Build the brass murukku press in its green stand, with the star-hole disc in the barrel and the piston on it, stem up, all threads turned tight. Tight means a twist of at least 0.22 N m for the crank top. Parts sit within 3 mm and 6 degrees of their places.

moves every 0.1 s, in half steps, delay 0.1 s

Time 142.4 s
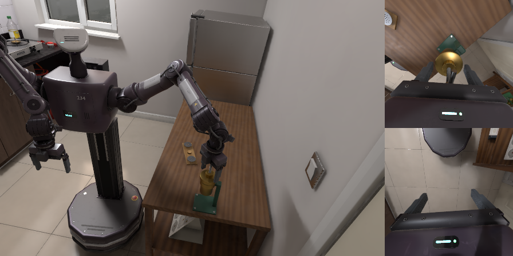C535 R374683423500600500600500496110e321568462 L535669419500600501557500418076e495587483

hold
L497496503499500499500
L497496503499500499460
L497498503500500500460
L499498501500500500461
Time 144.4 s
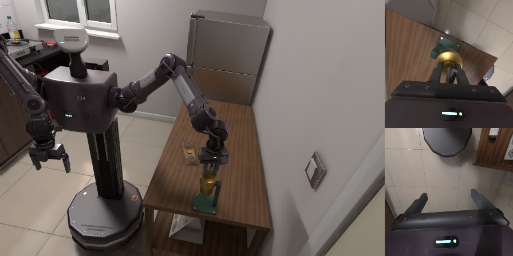C535 R374683423500600500600500496110e321568462 L535669419500600499400500504033e488580481

L497498503501600499500e500502492
L499498504501600499500e499502493
L499498504501600499500
L499498504500600500500e485490487
L499498504500596500500
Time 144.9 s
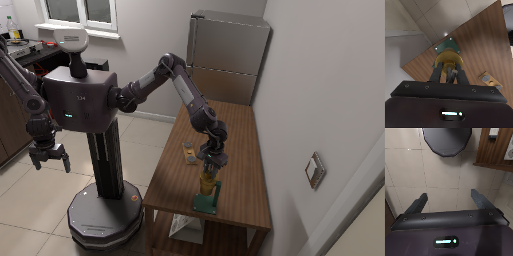C535 R374683423500600500600500496110e321568462 L535669419500600500446500584033e486578480

L497498503500584500500
L497498503501566499540
L499498504501538499540
L499498504500512500540
L499498504500502500540
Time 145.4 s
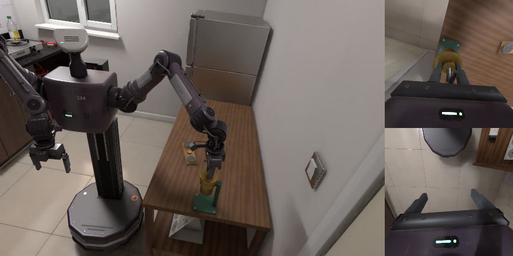C535 R374683423500600500600500496110e321568462 L535670419500600500493500600040e483576478

L497498503500500500536
hold
hold
hold
hold
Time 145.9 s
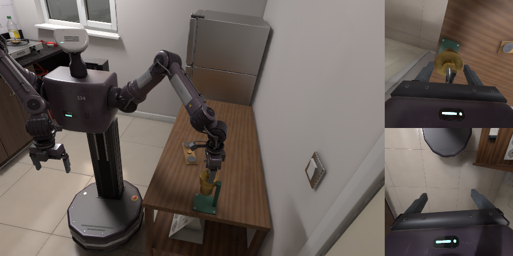C535 R374683423500600500600500496110e321568462 L535670419500600500493500600076e483576478

hold
L499498504499454499500
L497498503499410499500
L499498501500396500500
L499498501500396500500e530526505
L497498503500396500500
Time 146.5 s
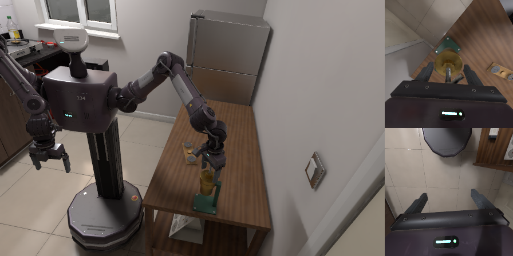C535 R374683423500600500600500496110e321568462 L536670419501600500435500576076e488580481

L497496503499396499500
L497498503499396499500
L497498503499396501500
L497498503499396501500
L500498503500396500500e513518496
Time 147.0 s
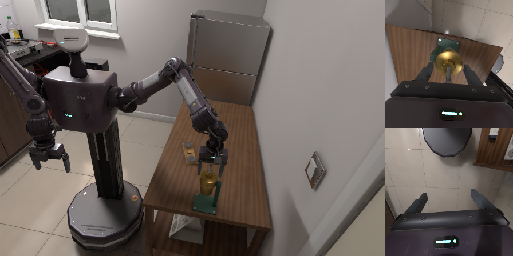C535 R374683423500600500600500496110e321568462 L535669419500600499403500476076e494586484

L499498501500396500500e502506493
L497498503500396500500e499502493
L496498504500396500500e500502494
L497498503499396499500e499500493
L497498503500396500500e497498491
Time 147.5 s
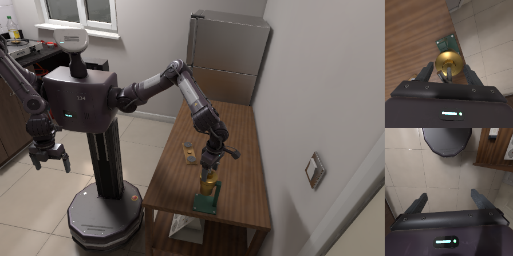C535 R374683423500600500600500496110e321568462 L535670419500600500467500406076e495587484

L497498503500396500500e500502492
L499498501500396500500e502504493
L499498501499396499500e502504493
L497498503500396500500e501504496
L496498504500394500500e500504494
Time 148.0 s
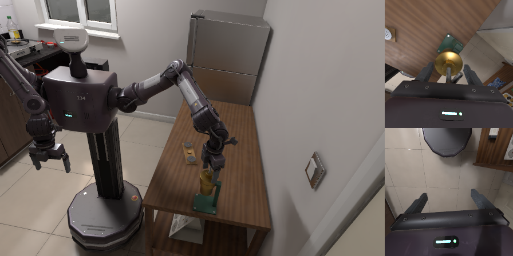C535 R374683423500600500600500496110e321568462 L536670419501600500553499415076e495587484

L499498504500394500500e499500493
L497496503500396500500e497498494
L497496503500396500500e500502494
L497498503499396499500e500502494
L499498504499396499500e497500494
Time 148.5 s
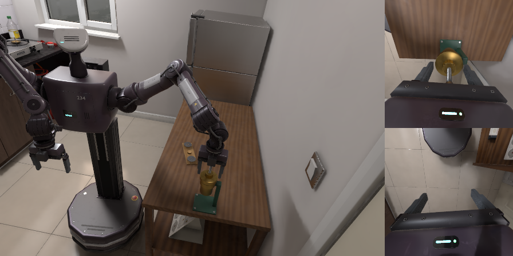C535 R374683423500600500600500496110e321568462 L535669419500600500600500500076e495587484

L497498503499396501500e499500493
L497498503499394501500e500502492
L499498501500396500460e499502493
L499498501499402499460
L497498503499412499460
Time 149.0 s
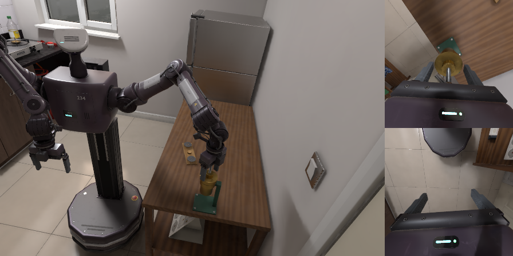C535 R374683423500600500600500496110e321568462 L536669419501600500555500583076e495588484

L499498504500446500500
hold
L496498501500498500460
L496498501500500500460
L497498503500500500466
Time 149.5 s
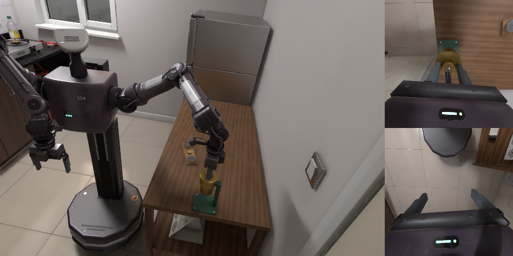C535 R374683423500600500600500496110e321568462 L536669419501600500525500597033e497590484

hold
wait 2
L497498503500544500500
L497498503500588500500e482478490
L497498503500602500500
L497498503500602500500
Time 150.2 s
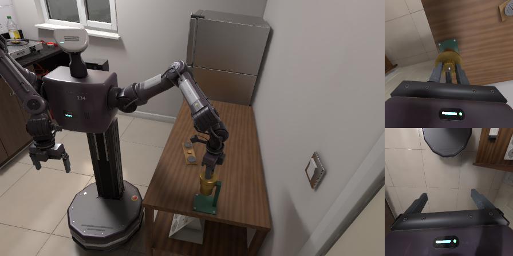C535 R374683423500600500600500496110e321568462 L535670419500600500563500578033e494586483

L497498503500604500500
L499498504501604499500
L499498504501602499500e473476484
L499498504501602499500e480484486
L499498504501602499500e494498491
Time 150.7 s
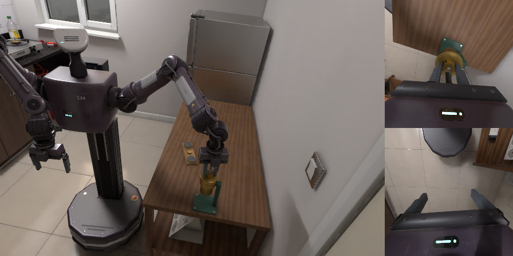C535 R374683423500600500600500496110e322568462 L535670419500600499598500481033e489580481

L499498504501602499500e500502494
L499498504501602499500e500502494
L499498504501602499500e499502493
L499498504501604499500e496500493
L499498504500604500500e497500494
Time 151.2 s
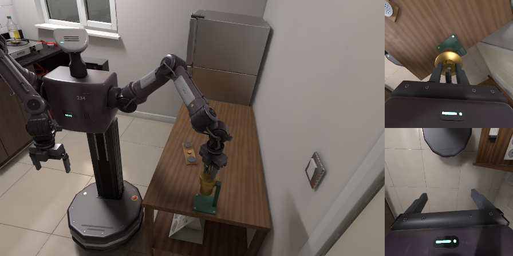C535 R374683423500600500600500496110e321568462 L535670419500600500548500412033e488580481

L499498504500602500500e500502494
L499498504500602500500e500502494
L497498503500604500500e503504494
L497498503501604499500e500502494
L497498503501602499500e500502494
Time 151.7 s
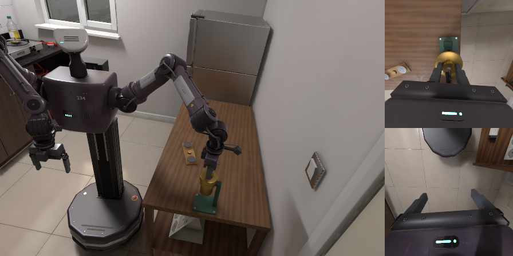C535 R374683423500600500600500496110e321567462 L535670419500600500453500412033e488580481

L499498504500602500500e499502493
L499498504501602499500e499502493
L499498504501602499500e499502493
L499498504501604499500e499502493
L499498504501602499500e497500491
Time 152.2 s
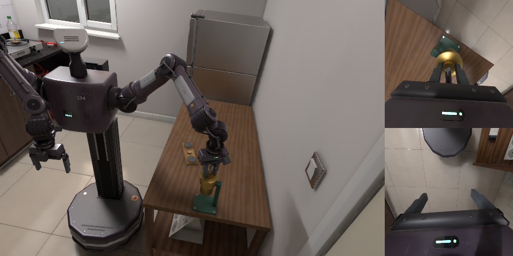C535 R374683423500600500600500496110e321568462 L535670419500600500401500490033e488580481

L497498503501586499500e499502493
L497498503500568500500e502504493
L497498503500542500500
hold
L496498501500504500500
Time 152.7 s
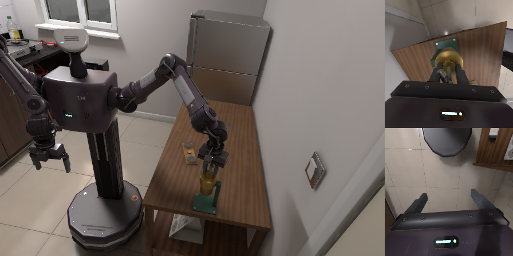C535 R374683423500600500600500496110e321568462 L536670419501600500412501548033e488580481

hold
L496498501500504500500
L496498501500512500500
L496498501500522500500
L496498501500532500500e503504494
L497498503500534500500
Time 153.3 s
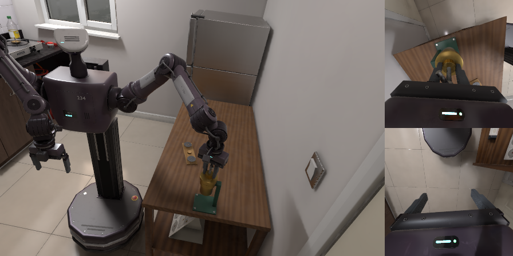C535 R374683423500600500600500496110e321568462 L536670419501600500418501557033e488579481

L497498503499526501500e504506496
L499498504500516500500
L497498503500512500500
L497498503500512500500
L497498503500512500500
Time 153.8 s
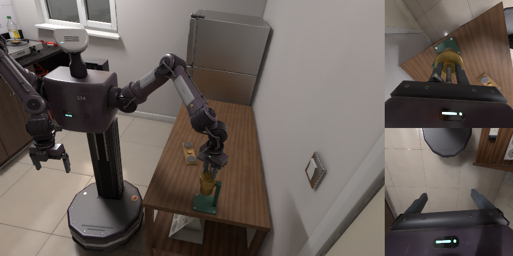C535 R374683423500600500600500496110e321568462 L535670419500600500429500570033e488580481

L497498503500510500500
L497498503500510500500
hold
hold
L497498503500506500523
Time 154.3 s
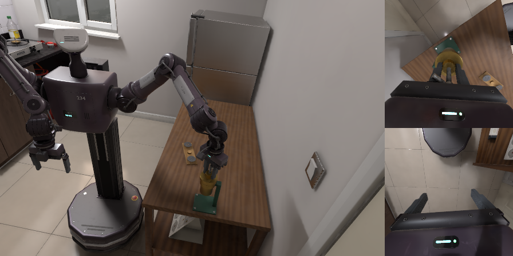C535 R374683423500600500600500496110e321568462 L536670419500600500432500573033e487579481

hold
hold
hold
hold
hold
L499488504
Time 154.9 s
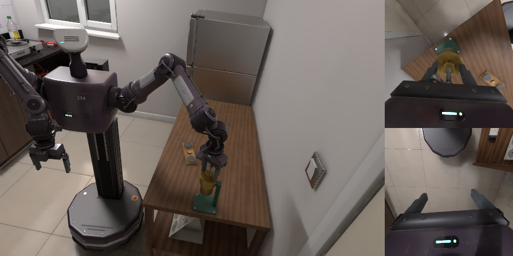C535 R374683423500600500600500496110e321568462 L535670419500600500433500575056e487579480

L497474503e503502500
L497456503e499500499
L497442503e492494494
L497426503e482486487
L496414501e468478478
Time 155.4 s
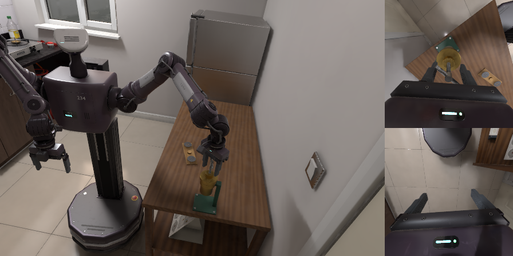C535 R374683423500600500600500496110e321567462 L535659419500600500433500575056e485577481

L489412503500500500524e459474478
L474422505e466480488
L453446512e483486511
L432474516e495488538
L420494518
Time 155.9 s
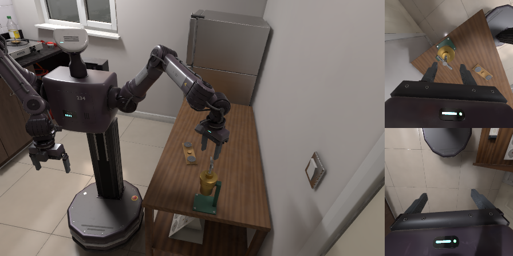C535 R374683423500600500600500496110e321568462 L528641420500600499433501575056e478571484

L416498517
L425498514
L439500512
L460500508
hold
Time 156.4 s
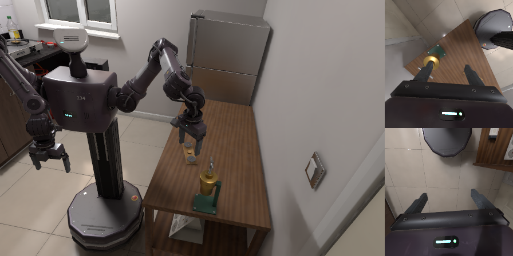C535 R374683423500600500600500496110e322568462 L509640424501600500434501575080e478570495

hold
hold
L497498503
hold
hold
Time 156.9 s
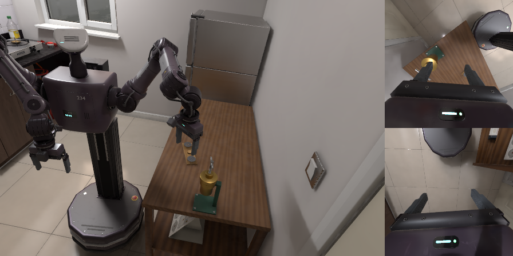C535 R374683423500600500600500496110e322568462 L508640424500600500433500575080e478569495

hold
hold
hold
hold
hold
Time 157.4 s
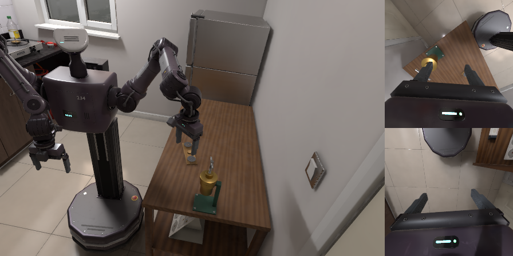C535 R374683423500600500600500496110e322568462 L508640424500600500433500575080e478569495

hold
hold
hold
hold
hold
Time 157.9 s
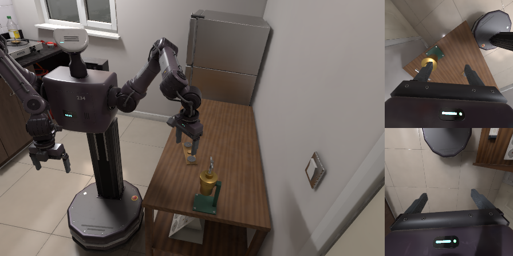C535 R374683423500600500600500496110e322568462 L508640424500600500433500575080e478569495

done
